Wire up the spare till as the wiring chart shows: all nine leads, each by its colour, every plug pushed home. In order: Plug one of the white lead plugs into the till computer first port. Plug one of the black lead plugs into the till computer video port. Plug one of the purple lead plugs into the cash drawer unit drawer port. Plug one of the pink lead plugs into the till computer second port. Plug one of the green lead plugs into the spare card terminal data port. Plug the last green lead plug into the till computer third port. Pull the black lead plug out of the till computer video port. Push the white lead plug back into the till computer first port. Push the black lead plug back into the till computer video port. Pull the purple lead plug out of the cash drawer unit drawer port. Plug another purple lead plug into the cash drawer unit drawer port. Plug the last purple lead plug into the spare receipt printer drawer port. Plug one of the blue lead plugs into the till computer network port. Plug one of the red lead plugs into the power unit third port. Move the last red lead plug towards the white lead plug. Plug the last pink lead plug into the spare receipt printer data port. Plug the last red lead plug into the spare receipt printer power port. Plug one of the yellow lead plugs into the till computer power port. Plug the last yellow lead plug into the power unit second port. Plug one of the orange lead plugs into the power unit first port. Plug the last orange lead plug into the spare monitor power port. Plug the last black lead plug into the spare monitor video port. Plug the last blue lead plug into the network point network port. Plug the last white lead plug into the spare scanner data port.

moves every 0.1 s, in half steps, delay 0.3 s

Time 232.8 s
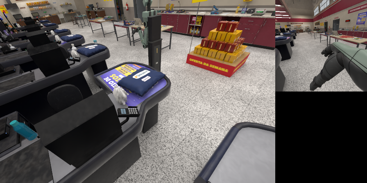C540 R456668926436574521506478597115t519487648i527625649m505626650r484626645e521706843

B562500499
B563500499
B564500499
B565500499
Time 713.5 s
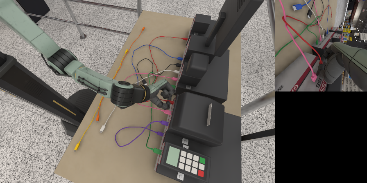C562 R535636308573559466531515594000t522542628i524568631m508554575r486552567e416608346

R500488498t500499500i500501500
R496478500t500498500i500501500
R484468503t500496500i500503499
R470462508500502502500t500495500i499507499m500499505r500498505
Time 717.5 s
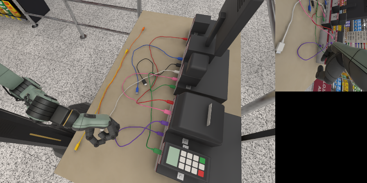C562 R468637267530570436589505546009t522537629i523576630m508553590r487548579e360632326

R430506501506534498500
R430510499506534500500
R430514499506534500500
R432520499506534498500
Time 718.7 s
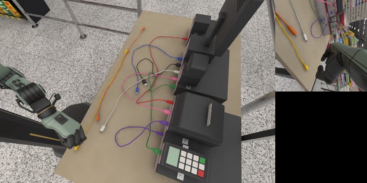C562 R423650266487579441596496473009t522537629i523576630m508553590r487548579e330633344

hold
hold
R500516494486500505500
R499534488472498508500
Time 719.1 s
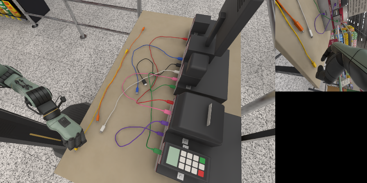C562 R421658266484579441594495467009t522537629i523576630m508553590r487548579e326632345

R499540492471496510500
R500538498473496510500
R500532500480498505500
R500524500
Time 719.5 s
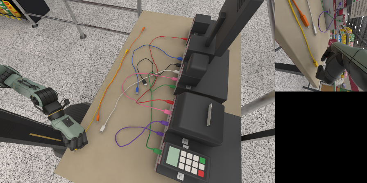C562 R420663264482571432595495469009t522537629i523576630m508553590r487548579e325632345

R500514500
hold
hold
Rt502502500i500497500
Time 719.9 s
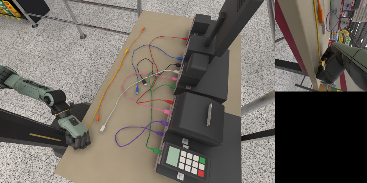C562 R421668263480561424595494470008t520537628i523576630m508553590r487548579e322631345

Rt502504500i501495500
hold
Ri501495500
Ri501495500
Rt501502500i501495500
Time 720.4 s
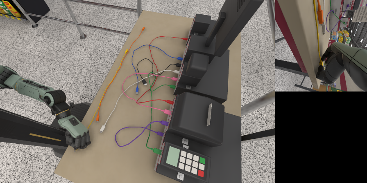C562 R421668263481562424595494471007t521538628i524575631m508553590r487548579e322631345

Rt501503500i501494499
hold
Rt500499500i500497499
Rt501506497i501492496m500500498r500500499
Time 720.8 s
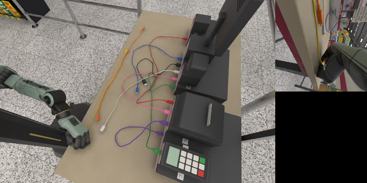C562 R421668263481562424595493471002t522541628i524572631m508553590r487548579e322631345

Rt502514493i503485492m500499496r500500497
Rt503520489i504480488r500500496
Rm500500496
Rt503520489i504480488m500500496r500500497
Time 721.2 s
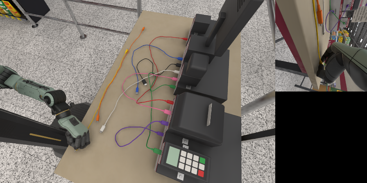C562 R421668263481562424595493471000t522542628i524570631m508553589r487548579e322631345

Rm500500496r500500497
Rm500500496r500500497
R498496502m500500496r500501497
R500476502m500500496r500501497
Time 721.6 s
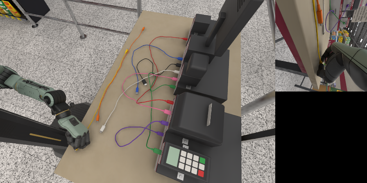C562 R421668263481562424595493471000t522544628i525570630m508552584r487548575e322631345

R511450507500494500500t504518490i504481489m500500497r500501497
R521432515500484500500t503514492i503485491m500501497r500501497
R536428524498478500500t503510495i502489494m500501497r500501497
R550434533498474500500i503488493m500501498r500501498
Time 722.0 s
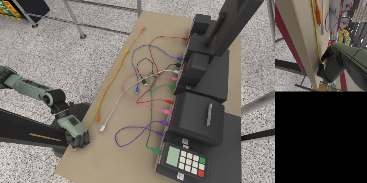C562 R421665263480562424595494471000t521544628i524569631m508552579r487549571e322631345

R563444540500472500500t503513493i503486492m500501499r500502499
R571452543500470500500t503515492i503484491
R575462547500470500500t503517490i502483489
R576470549500470500500t503519489i502481488
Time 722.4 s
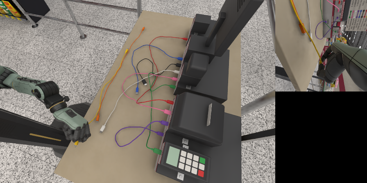C562 R429650269493561421599494486000t522543628i525569631m508553575r486550567e324632343

R578476549500470498500t504520488i505480487
R579480549502470498500i504480487
R579484549502470500500
R579490549500470500500
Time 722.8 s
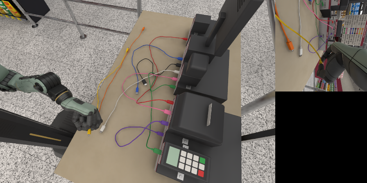C562 R446641279510560421599495509000t522543628i524569631m508554575r486552567e332633339

R581494549500468498500
R581496549502468498500
R563498538502476498500
R529500518
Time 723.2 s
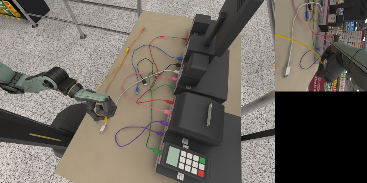C562 R464638291528560425595495531000t522543628i525569631m508554575r486552567e342634337

hold
Rt504519489i503482488
Rt503515492i502485491r500500499
Rt502510495i501489494m500501499r500501499
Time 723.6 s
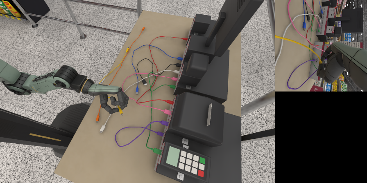C562 R478637299540560430589494546000t522543628i525569631m508554575r486552567e351634335

Rt502509496i501491495
R500502498
Rm500500501r500499501
hold
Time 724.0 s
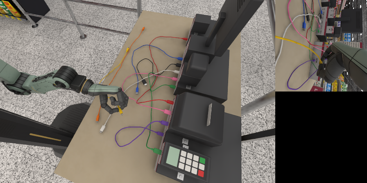C562 R478637299540560431589493546000t522543628i525569631m508554575r486552566e350634335

hold
B502500500
B509500500
B518500500
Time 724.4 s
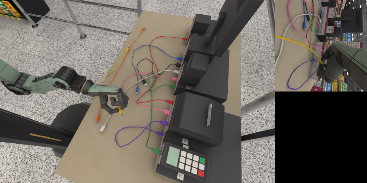C562 R478637298540560431589493546000t522543628i524569631m508555575r487552567e350634335

B527500500
B536500500
B544500500
B549500500
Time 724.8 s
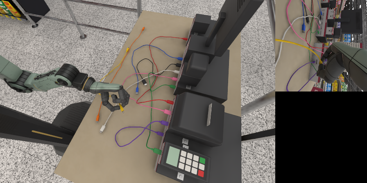C562 R479637303541560431588493546000t522543628i524569631m508555575r486552567e352634339

B553500500
B557500500
B559500500
B559500500
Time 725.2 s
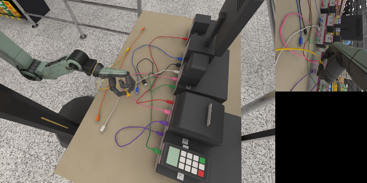C562 R486637323541560431589493546000t522543628i524569631m508555575r486552567e358634357

B557500500
B553500501
B548500501
B542500500
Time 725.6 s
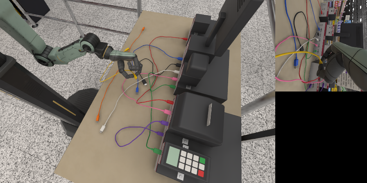C562 R495638348540560431589493546000t522543628i524569631m508555575r486552567e366634381

B535500500
B526500500
B517500500
B508500500
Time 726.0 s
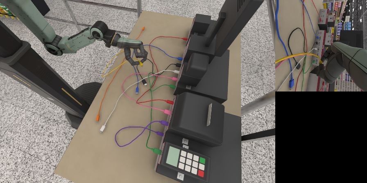C562 R501638367540560431589493546000t522543628i524569631m508555575r486552567e373634402

hold
hold
hold
hold
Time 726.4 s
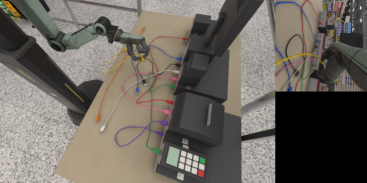C562 R504637373540560431589493546000t522543628i524569631m508555575r486552567e376634410

R526502534500484500500
R555506564500470500500
R565508572500466500500t503511495i502490495
R567512572500464498500t503513493i502488493
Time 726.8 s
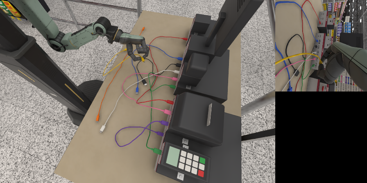C562 R504638374542560432588493548000t522543628i524569631m508555575r486552567e376634410

R571512567500464498500t504515492i503486492
R572514563500462498500t504517491i504484490
R574518561502462500500t504519489i504482489
R578520555502464500500t504521488i504481488
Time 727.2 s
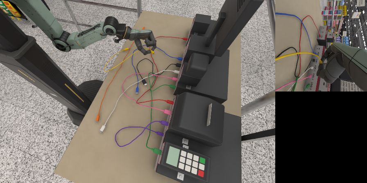C562 R519640390558559444573494569000t522543628i524569631m508555575r486552567e384633409

R583522546500464498500
R585528538502464498500
R580530527502468498500i504480487
R573530513502474498500
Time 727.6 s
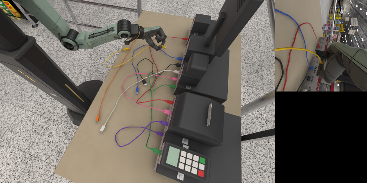C562 R537644404571559462551494586000t522543628i525569631m508555575r486552567e398629408

R564530504502482500500
R556528496
R536520494500498500500
hold
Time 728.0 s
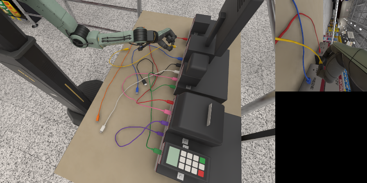C562 R555651410578558478532493594000t522543628i524569631m508555575r486552567e416622405

R500500498
R500498500t503517490i503484490
Rt503512493i503488493m500500499r500501499
R502506500494500502500t502509496i500491495
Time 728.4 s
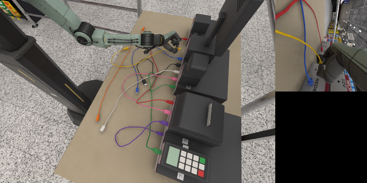C562 R561655409578559480530493595000t522543628i524569631m508555575r486552567e425617403

R504514498487502509500i498491495
R506518498481502513500t502509496m500500501
R508518497479502513500t502511494r500499501
R510516497483502511500t502513493i502488493
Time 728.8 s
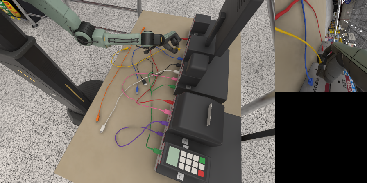C562 R561656409577559477530497595000t522543628i525569631m508555574r486553566e425616403

R512514497489500509500t503515492i503486492
R512508495492500505500t503514493i503487493
R512504495t503515492i503486492
R510502497t502513493i501487493
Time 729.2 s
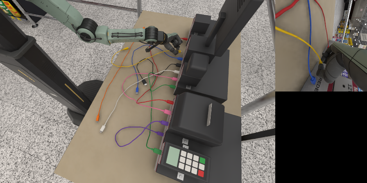C562 R563660408572562468531513594000t523543628i524569631m508555575r486552567e430613405

R508498497t501509495i500491495m500500499r500501499
R506500498
R508500497
Rm500499501r500499501
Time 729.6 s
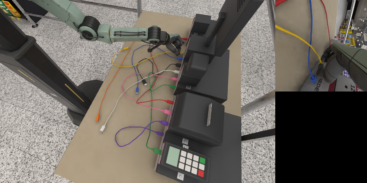C562 R566661407571562467531515594000t523543629i524569631m508555575r486552567e433610405

Rt502510495i502490494
Rt502512494i502488493
Rt502515493i502486492
Rt502517491i503483490
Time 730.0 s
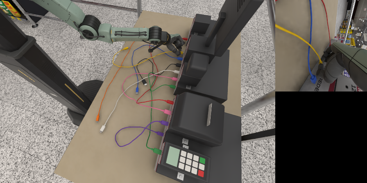C562 R567661407571562467531515594000t523543628i525569631m508554575r486552567e435609405

R504498498t503520489i504481488
R506498496t503521488i504480487
R508500495
R508500495498502498500
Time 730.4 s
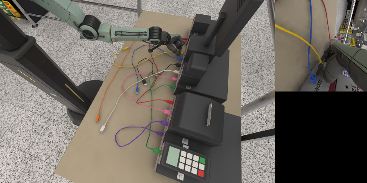C562 R567661407571562467531515594000t523543628i524569631m508554576r486551567e435609405

R508500495t503520489i503480487
R510500495
hold
R512500493
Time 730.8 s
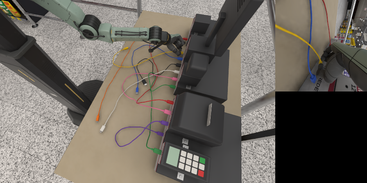C562 R567661407571562466531516594000t523543628i526569631m508554576r486551567e435609405

R514500493
R514500493
R516500493
R515500491
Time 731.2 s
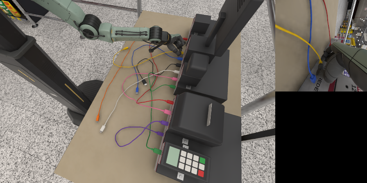C562 R568661407571562466531516594000t524543628i525569631m508554576r486551567e436608405

R513500491
R512498493
R514498493
hold
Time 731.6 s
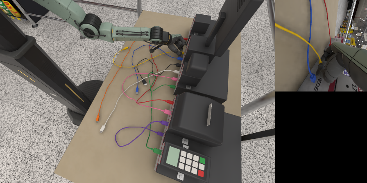C562 R569661406571562466531516594000t524543628i525569631m508554576r486551567e437607404

hold
R508498495t501515493i502486492
R502498496t500504498i500495498
Rt500499500i501500500
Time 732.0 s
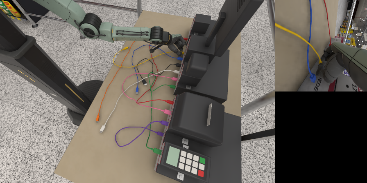C562 R569661406571562466531516594000t524543628i525569631m508554576r486551567e437607404

R502494496i501501500
R498488498t500499500
R494480500t500499500i500501500
R484468505t500496500i499502499
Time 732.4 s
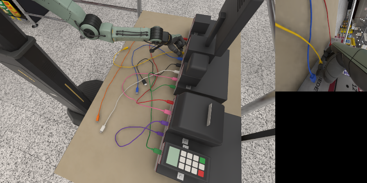C562 R569661406571562466532516594000t524542628i525570631m508554576r486551567e436608404

R474460508t500495500i499506499m500499505r500498504
R465458512502510504500t499496500m500498508r500497507
R459462517505520510500i499503500m500498509r500497508
R459470517507526514500m500500507r500499507
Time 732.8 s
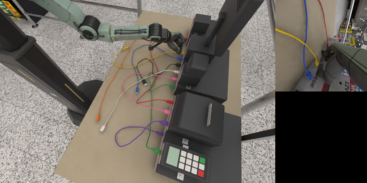C562 R566655406571561466532516594004t524540628i525572631m508554576r486551567e434610405

R463478513509530515500m500501506r500500505
R463482511511532515500t499500501
R463480511511532513500r500500502
R463482513511532513500
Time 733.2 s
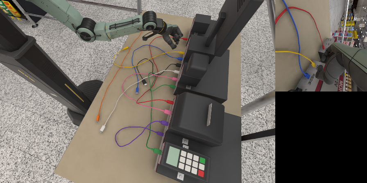C562 R557648409560568458545514588008t523537628i523577630m508552586r487548577e428615408

R463486511513532513500
R463486511513532513500
R462486509513530511500
R462488509513530511500
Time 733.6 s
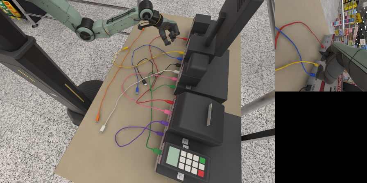C562 R548644411542577453563512576009t522537629i523577630m508553589r487548579e425617411

R461490511515532511500
R462490509515532509500
R462490505515530507500
R462492505517530507500
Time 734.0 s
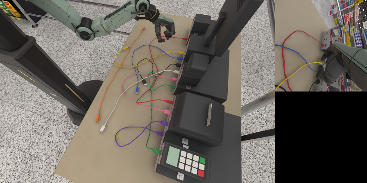C562 R538642413524585453579511561009t522537629i523577630m508553589r487548579e424618414

R462494505517532507500
R462494505516532505500
R460494505516530505500
R460496505516530505500
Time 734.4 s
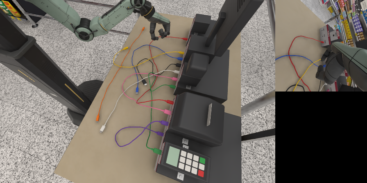C562 R529640415509592461591509541009t522537629i523577630m508553589r487548579e421619415

R460496503516530503500
R458498503516530501500
R458498503516530501500
R460498503518530499500
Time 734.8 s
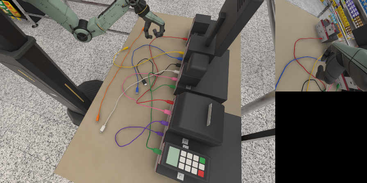C562 R520639416498596473598507520009t522537629i523577630m508553589r487548579e418621415

R460500503518532499500
R458502501516532499500
R458500501516530497500
R456502503516530495500
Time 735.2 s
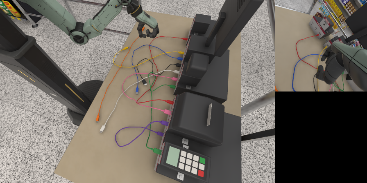C562 R510639417494599487600505497009t522537629i523577630m508553589r487548579e411624415

R456504503516530495500
R456506503516530493500
R456506503514530493500
R456506503514530493500
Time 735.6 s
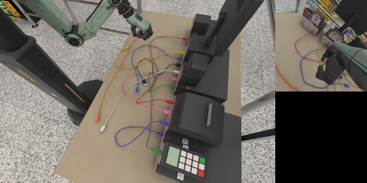C562 R501639418496600501596504473009t522537629i523577630m508553589r487548579e403628414

R456508503513530491500
R456510505513530489500
R456510505513530489500
R456512503511530489500
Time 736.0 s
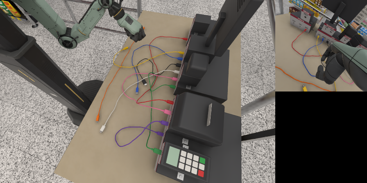C562 R491641419505599513587502452009t522537629i523577630m508553589r487548579e391631414

R456516505511530489500
R456518505511532487500
R458518505509532487500
R458520505509530485500
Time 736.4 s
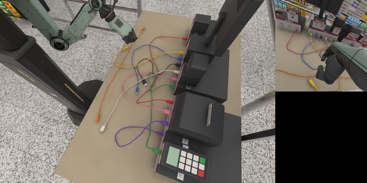C562 R482643420517596520574501432009t522537629i523577630m508553589r487548579e377633412

R460524505509530485500
R462530507507530485500
R464536506505528486500
R470550504503516492500
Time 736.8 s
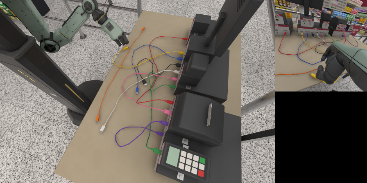C562 R473647421533592521555499416009t522537629i523577630m508553589r487548579e362634409

R476558502
R486538501
R496512500
hold
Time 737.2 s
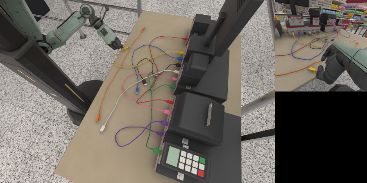C562 R466656422544588517541498409009t522537629i523577630m508553589r487548579e352632403

hold
R500500500
hold
R500498502
hold
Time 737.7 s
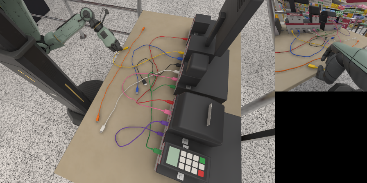C562 R465660422543588518541498409009t522537629i523577630m508553589r487548579e349631401

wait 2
R517510507500502500500
R531520516
R531526518500502500500
R525530514
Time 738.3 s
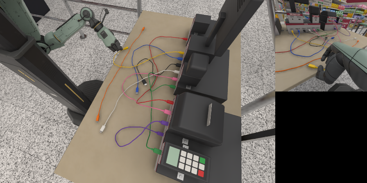C562 R465659423543588518541498409009t522537629i523577630m508553589r487548579e349632401

R515530507502502500500
R506526504
R504522502
R502518502
